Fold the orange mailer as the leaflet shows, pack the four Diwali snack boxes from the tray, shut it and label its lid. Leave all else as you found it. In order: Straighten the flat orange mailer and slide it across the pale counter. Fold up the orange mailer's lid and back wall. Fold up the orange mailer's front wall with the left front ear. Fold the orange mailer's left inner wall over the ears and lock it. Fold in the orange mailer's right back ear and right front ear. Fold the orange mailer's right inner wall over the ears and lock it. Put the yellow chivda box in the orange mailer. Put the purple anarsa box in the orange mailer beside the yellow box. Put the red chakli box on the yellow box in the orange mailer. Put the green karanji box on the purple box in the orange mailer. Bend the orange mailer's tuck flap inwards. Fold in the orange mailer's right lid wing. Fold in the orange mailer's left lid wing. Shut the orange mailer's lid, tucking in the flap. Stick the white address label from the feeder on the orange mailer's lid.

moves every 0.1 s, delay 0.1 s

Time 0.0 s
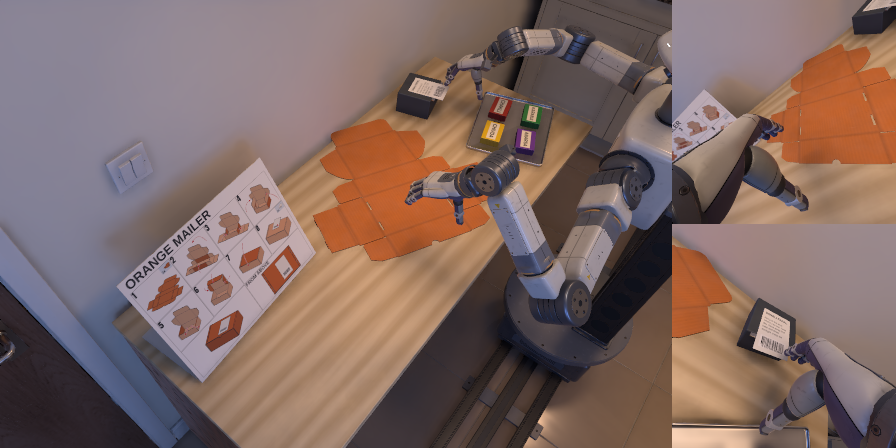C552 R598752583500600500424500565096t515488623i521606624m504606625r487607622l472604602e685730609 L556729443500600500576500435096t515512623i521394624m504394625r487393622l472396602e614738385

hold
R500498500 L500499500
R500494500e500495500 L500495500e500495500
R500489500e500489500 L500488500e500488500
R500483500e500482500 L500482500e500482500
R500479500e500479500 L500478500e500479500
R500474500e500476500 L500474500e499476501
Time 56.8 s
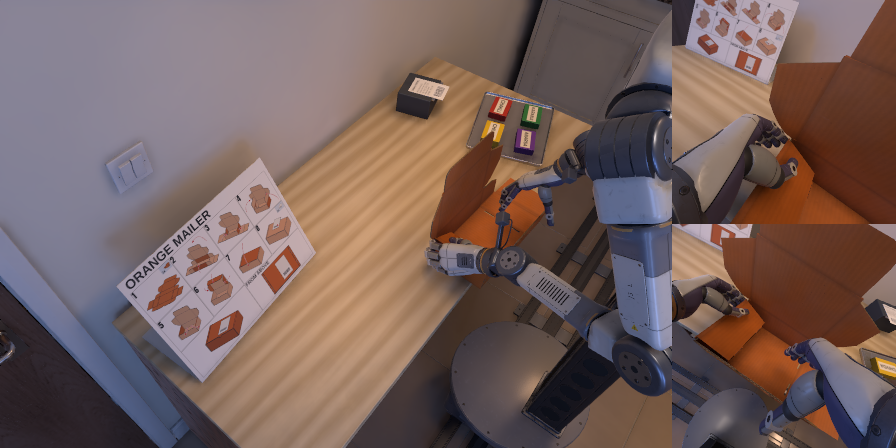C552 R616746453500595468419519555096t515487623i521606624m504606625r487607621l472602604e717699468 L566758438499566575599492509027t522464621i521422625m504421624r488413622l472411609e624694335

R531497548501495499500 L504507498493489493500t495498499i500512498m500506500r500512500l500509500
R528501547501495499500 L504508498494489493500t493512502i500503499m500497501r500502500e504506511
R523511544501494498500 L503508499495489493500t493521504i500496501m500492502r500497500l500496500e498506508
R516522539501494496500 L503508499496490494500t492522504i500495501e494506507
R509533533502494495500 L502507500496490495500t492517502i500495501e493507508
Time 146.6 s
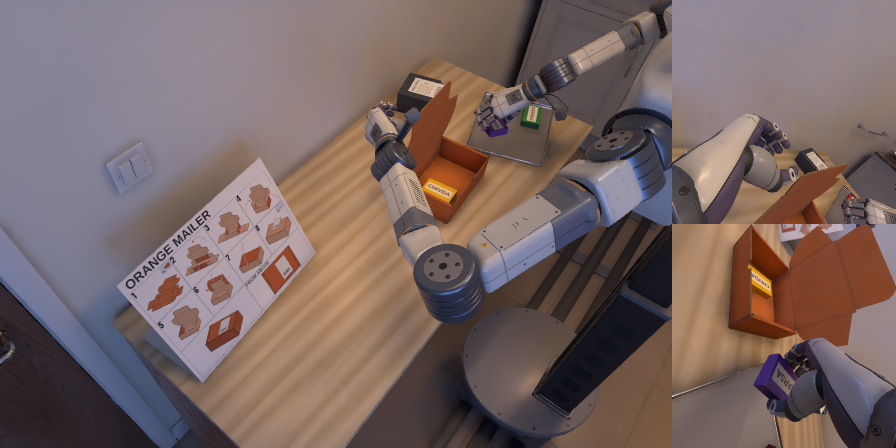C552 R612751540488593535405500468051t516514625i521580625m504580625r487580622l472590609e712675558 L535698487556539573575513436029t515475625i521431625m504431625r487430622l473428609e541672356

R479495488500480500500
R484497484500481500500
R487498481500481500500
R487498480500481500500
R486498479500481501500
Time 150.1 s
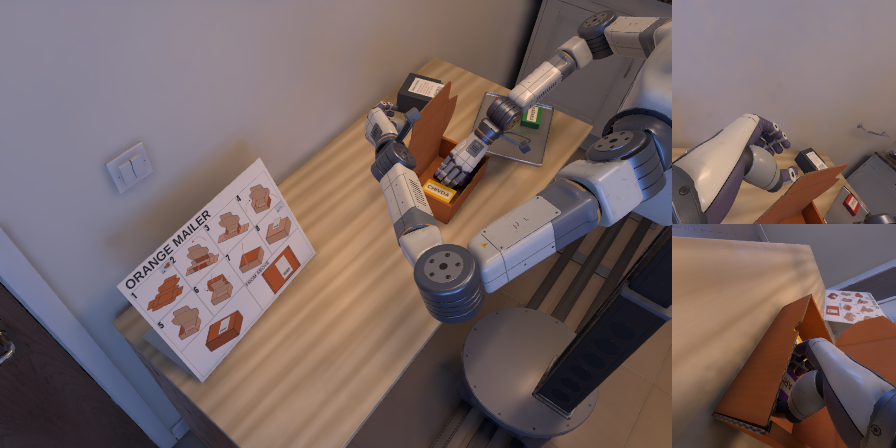C552 R583771507469593521442500419051t515513624i521579625m504579625r487580621l472590609e672689555 L535698487556539573575513436029t515475625i521431625m504431625r487430622l473428609e541672356

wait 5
Rt500508500i500496500m500498500
Rt500502500i500499500m500499500
Rt500499500i500501500m500501500r500501500l500501500
Rt500497500i500504500m500503500r500504500l500503499
Rt500495500i500506500m500506500r500507500l500505498
Rt500495500i500506500m500507500l500503499
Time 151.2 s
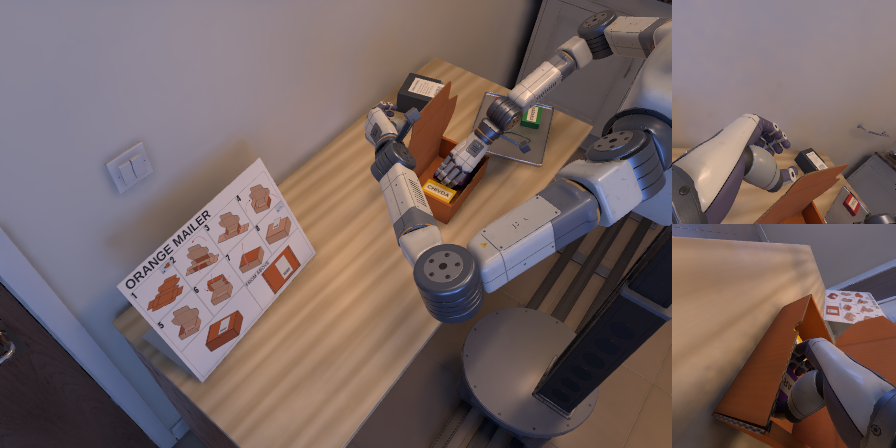C552 R583771507469593522442500419055t515511624i521581625m504581625r487581622l472591609e672689555 L535698487556539573575513436029t515475625i521431625m504431625r487430622l473428609e541672356

Rt500497500i500505500m500504500l500498501
Ri500502500l500496501
R500499500t500501500
R500496500i500499500l500498501
R500490500
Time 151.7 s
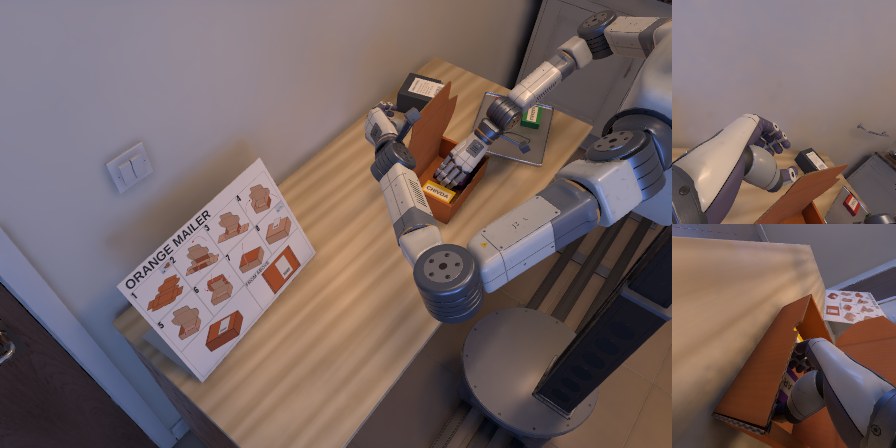C552 R583771507469593522442500419065t515507624i521587625m504586625r487586621l473589609e672689555 L535698487556539573575513436029t515475625i521431625m504431625r487430622l473428609e541672356

R500478500
R501466502
R503458506
R508457512
R517467525500501499500
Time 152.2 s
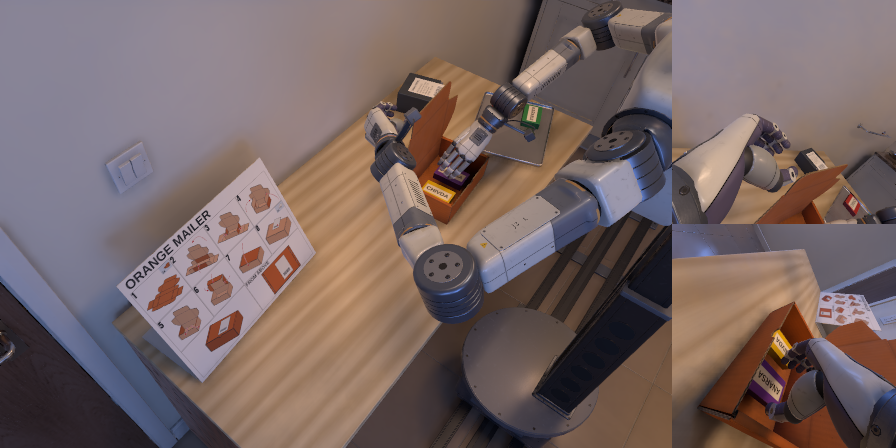C552 R583758508469593522442500419064t515508624i521586625m504586625r487587621l472589609e675683559 L535698487556539573575513436029t515475625i521431625m504431625r487430622l473428609e541672356

R524479535
R527490539500504500500
R525497535500508500500
R521501529500514500500
R516501523500518500500
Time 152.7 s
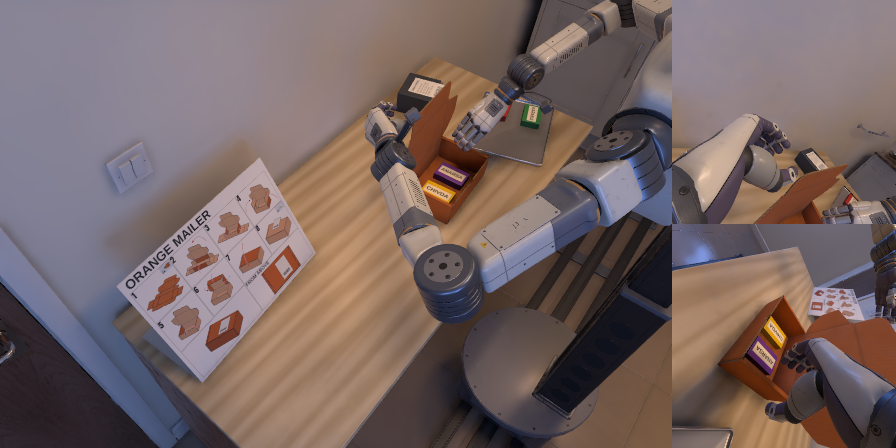C552 R594748523471593523437500422063t515508624i521586625m504586625r487587621l472589609e690671563 L535698487556539573575513436029t515475625i521431625m504431625r487430622l473428609e541672356

R514502520500520500500
R512501519500520500500
R512502519500521500500
R513502521500521500500t500496500i500504500m500503500r500504500l500503499
R515503523500520500500
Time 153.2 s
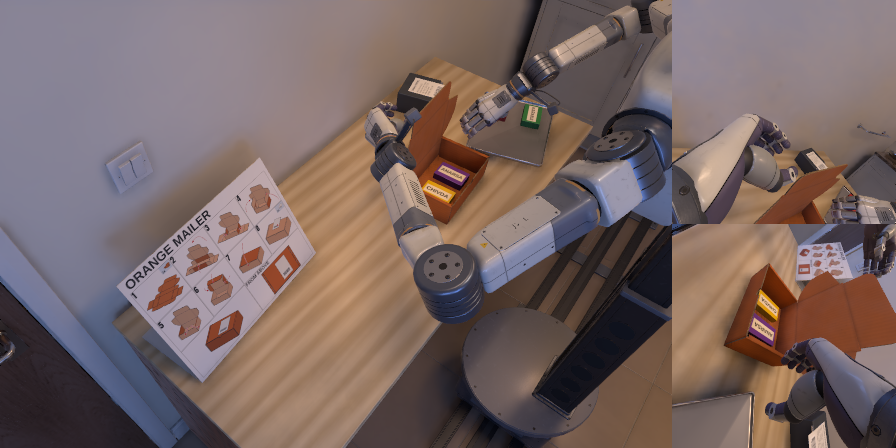C552 R602749534480593531415500448063t515508624i521586625m504586625r487587621l472589609e703675560 L535698487556539573575513436029t515475625i521431625m504431625r487430622l473428609e541672356

R517505527501521499500m500503500
R519507530501521499500
R520508534500521500500
R520509536500521500500e515497496
R521509536500521500500e512496497
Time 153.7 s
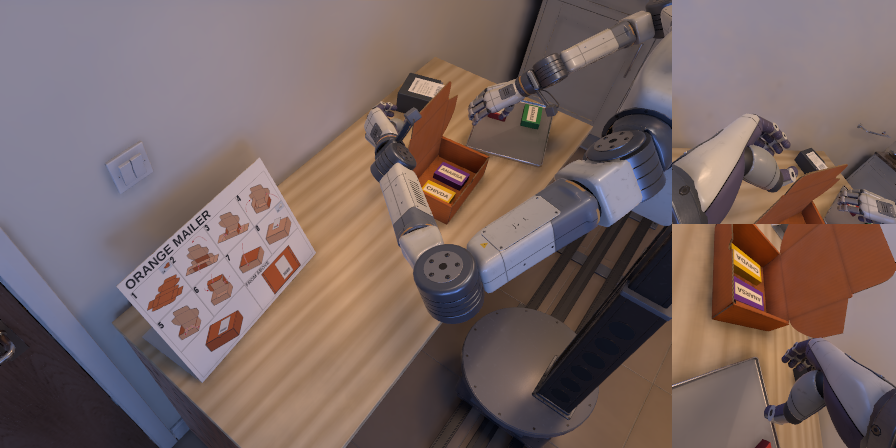C552 R612751548493593536402500481071t515504625i521590625m504590625r487590621l472592608e712676557 L535698487556539573575513436029t515475625i521431625m504431625r487430622l473428609e541672356

R521509536501521500500e511497497
R521509536501520500500e510498497
R520509536500520500500e507499497
R521509536500521500500e506499498
R520509534500520500500
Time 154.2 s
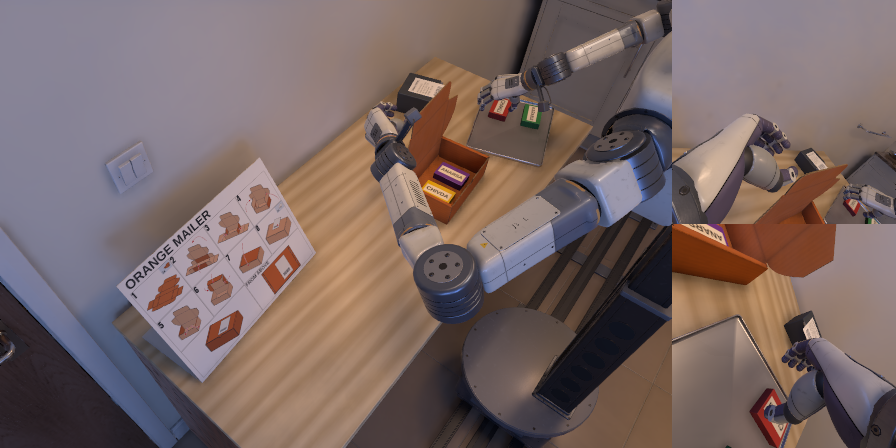C552 R623756567507593536402500518071t515504625i521590625m504590625r487590621l472592608e718675556 L535698487556539573575513436029t515475625i521431625m504431625r487430622l473428609e541672356

R518508531500518500500
R514506524500514500500
R509503516501509500500
R505502507
hold
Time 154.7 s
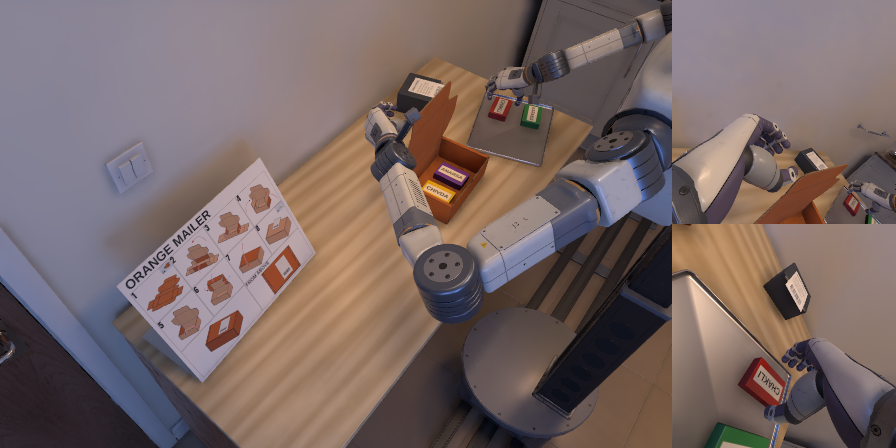C552 R632759580516593533410500544071t515504625i521590625m504590625r487590621l472592608e719675555 L535698487556539573575513436029t515475625i521431625m504431625r487430622l473428609e541672356

hold
R499501500
R499504500
R500508500
R500514500
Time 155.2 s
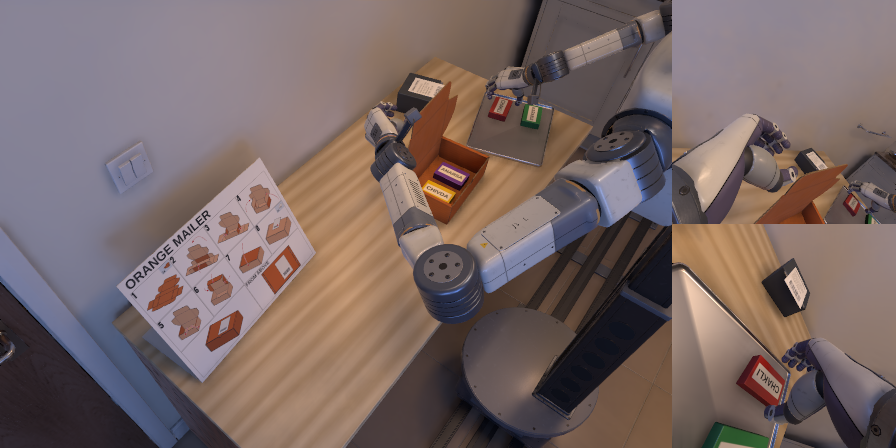C552 R632760581516593533411500545071t515504625i521590625m504590625r487590621l472592608e719675555 L535698487556539573575513436029t515475625i521431625m504431625r487430622l473428609e541672356

R500519500500501500500
R500521500
R500519500t500505500i500494500m500495500r500495500l500495501
R500514501
R500509500i500494500m500495500r500495500l500494500
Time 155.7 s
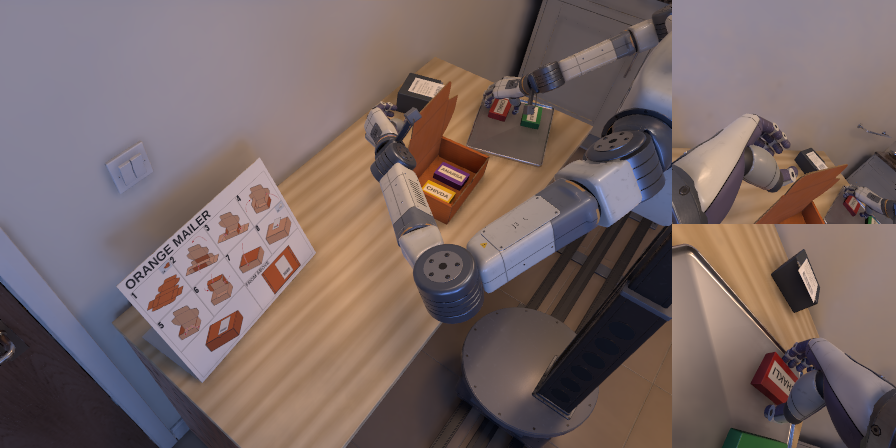C552 R632769581517593533411500546066t515506625i521587625m504587625r487588622l473589609e717680554 L535698487556539573575513436029t515475625i521431625m504431625r487430622l473428609e541672356

Rt500504500i500494500m500495500r500495500l500495500
Rt500504500i501495500m500495500r500495500l500496500
Rt500504500m500495500r500495500l500495500
Rt500504500i501495500m500495500r500495500l500495500
R501502500t500499500m500499500r500495500l500495500
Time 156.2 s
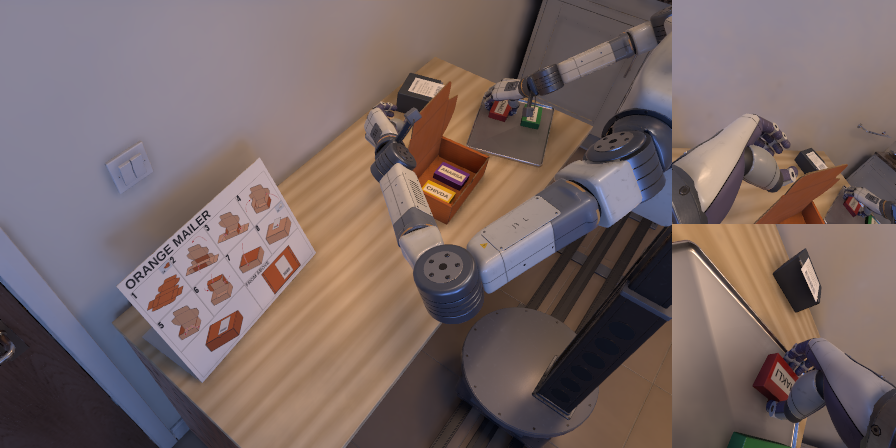C552 R631770581516593534411499545055t515511625i520582625m504581626r487581622l473581609e716681554 L535698487556539573575513436029t515475625i521431625m504431625r487430622l473428609e541672356

Rr500495500l500495500
Ri501495501r500501500l500495500
Ri501495500m500501500l500495500
Rl500495500
R502499500t500504500i500499500m500498500r500499500l500503500
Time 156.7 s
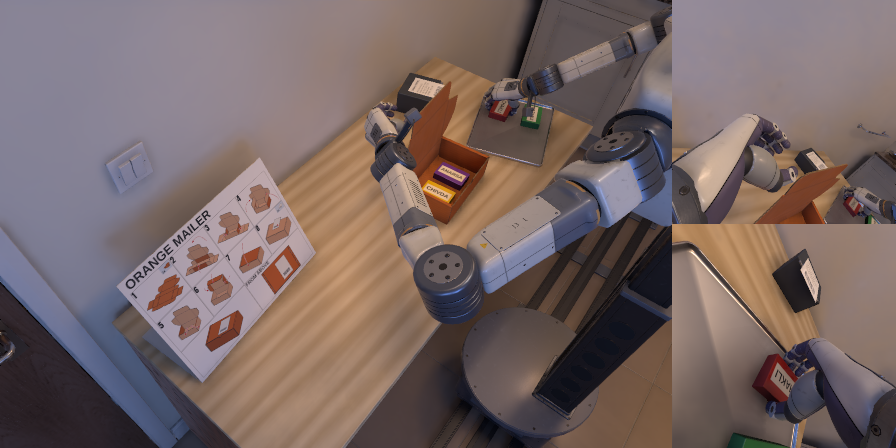C552 R631770581516593534411499545055t515510625i521580626m504580626r487580622l473573609e716681554 L535698487556539573575513436029t515475625i521431625m504431625r487430622l473428609e541672356

R502493500t500508500i500497500
R500482499499499499500t500512499i500495499m500496499
R497471496500497499500t500512499i500494499m500496499r501498500
R493469489500494500500t500512499i500493499m500494499l500498500
R489475480500489500500i500492499
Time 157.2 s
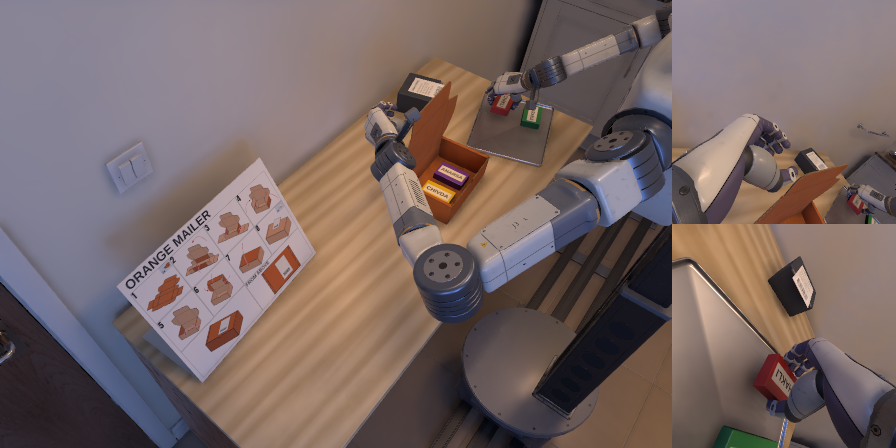C552 R631762580516593534410500543051t515513625i521579625m504579625r487578622l473576609e718678554 L535698487556539573575513436029t515475625i521431625m504431625r487430622l473428609e541672356

R484482472500484500500r500498500
R481488467500481500500t500512499e496495503
R479491465500480500500
R479492464499480500500
R479492463499479500500r500498500
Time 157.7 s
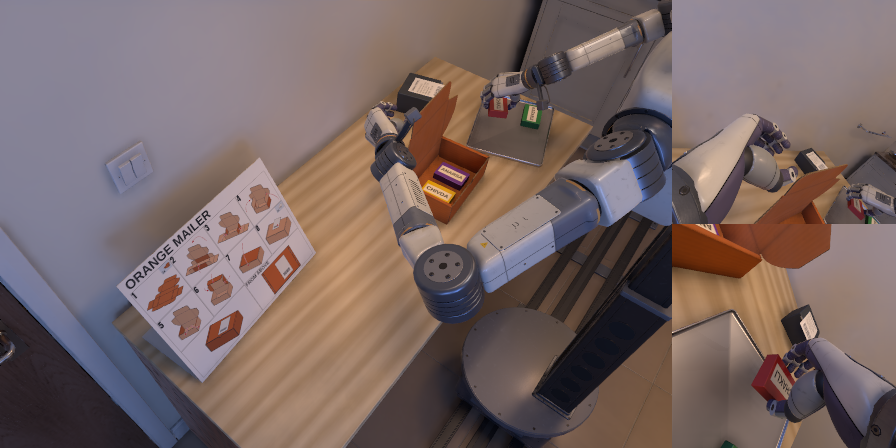C552 R622755565506593537401500515051t515512625i521578625m504578626r488576622l473574609e718674556 L535698487556539573575513436029t515475625i521431625m504431625r487430622l473428609e541672356

R479492464500479500500
R479492464500479500500
R479492464500479500500
R480492466500480500500t501512499r500498500
R481493467499480500500
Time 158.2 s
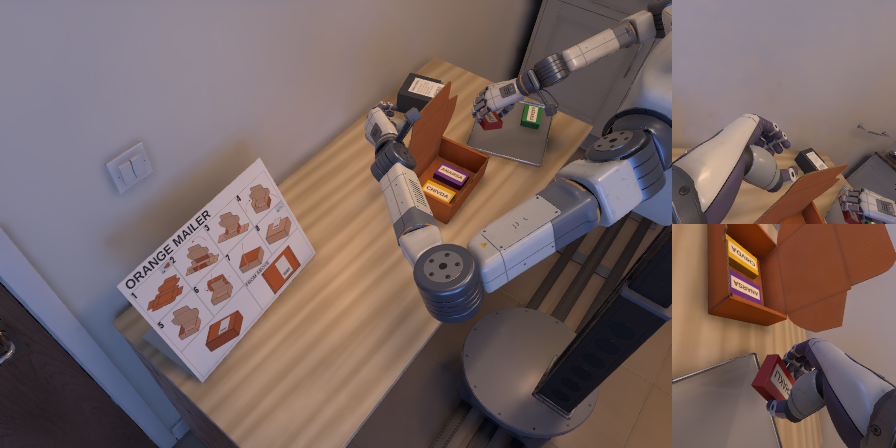C552 R611751547492593537402501478051t515512625i521578625m504578626r488574622l473574609e712676557 L535698487556539573575513436029t515475625i521431625m504431625r487430622l473428609e541672356

R483495471499480500500
R484496475500479500500r500498500e481494507
R486498479500479500500e480491508
R487498481500480500500
R488499482499480500500
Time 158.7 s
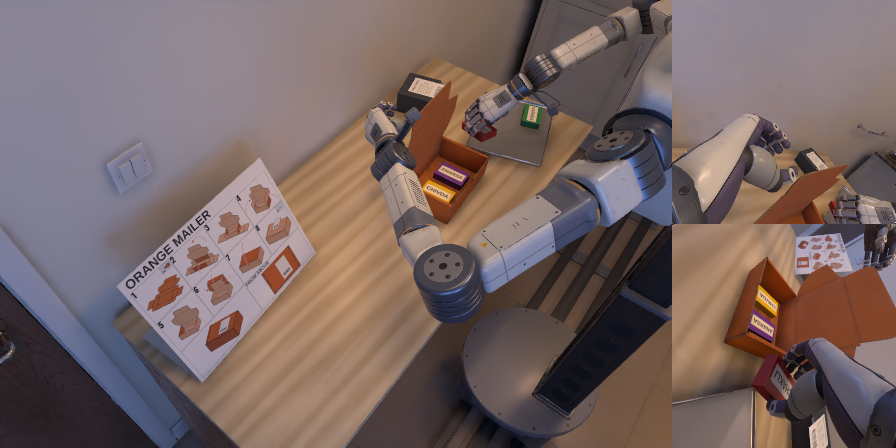C552 R602749534480593532416501445051t516512625i521578625m504578626r488571622l473574609e703674560 L535698487556539573575513436029t515475625i521431625m504431625r487430622l473428609e541672356

R487498481500479500500r500501500
R485498479500481500500
R483499475500484500500
R478499469499488500500
R473499461499493500500
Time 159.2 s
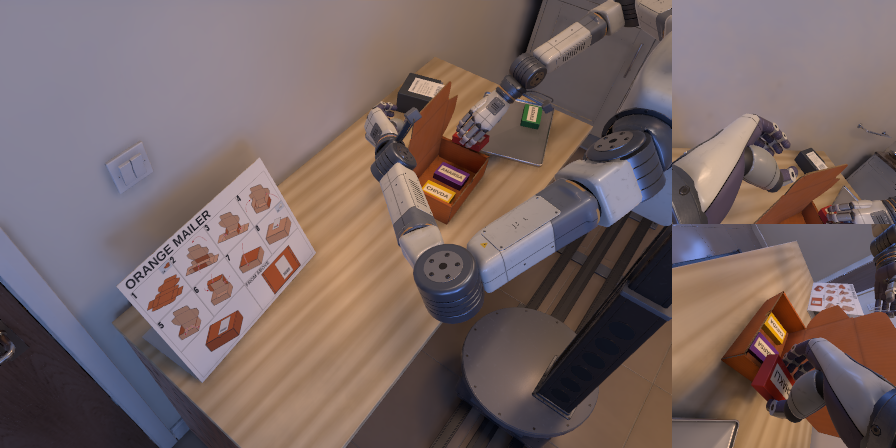C552 R594748522471593523438500422051t516512625i521578625m504578626r488572622l473574609e691671563 L535698487556539573575513436029t515475625i521431625m504431625r487430622l473428609e541672356

R469499456500497500500
R467500452
R467501452e454524483
R469504455e456521481
R474505462e464519481
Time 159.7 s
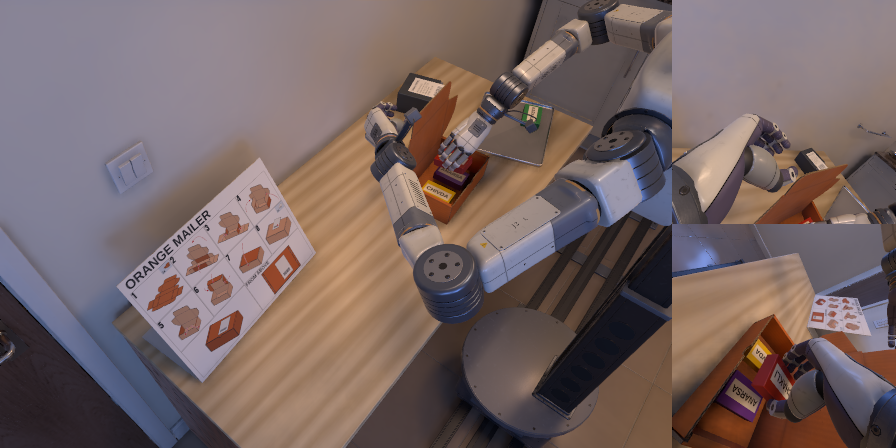C552 R577748500470593522441501419051t516512625i521578625m504578626r488572622l473574609e669681559 L535698487556539573575513436029t515475625i521431625m504431625r487430622l473428609e541672356

R481506472
R489504485
hold
R500500499
hold
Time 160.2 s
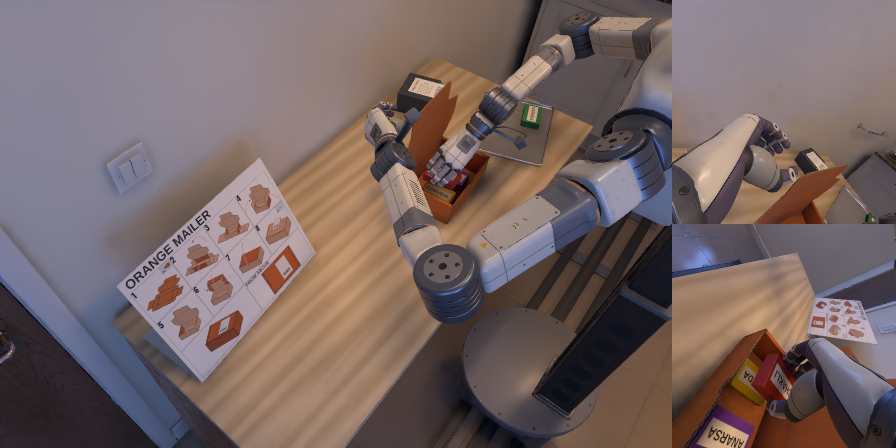C552 R570751490470593522441500419051t516512625i521578625m504578626r488572622l473574609e658687552 L535698487556539573575513436029t515475625i521431625m504431625r487430622l473428609e541672356

hold
R500506500
R500513500
R500523499
R500528499
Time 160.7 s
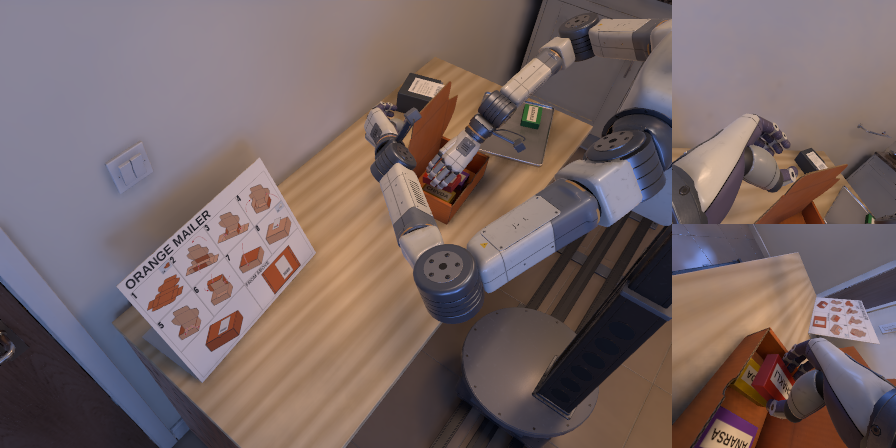C552 R570754490470593522441500419051t516512625i521578625m504578626r488572622l473574609e658688552 L535698487556539573575513436029t515475625i521431625m504431625r487430622l473428609e541672356

R500527500
R500521500
R500514500
R501509500
hold
